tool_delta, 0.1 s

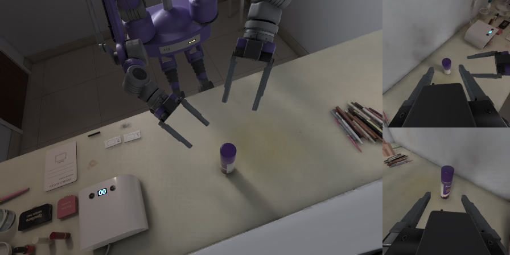R -54 539 286, 69 50 -51, -60 0 -80, 80. L 67 404 295, -29 71 -64, -92 -1 40, 64. Camera 1451, -11 86 49, 99 13 0

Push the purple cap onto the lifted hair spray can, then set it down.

done
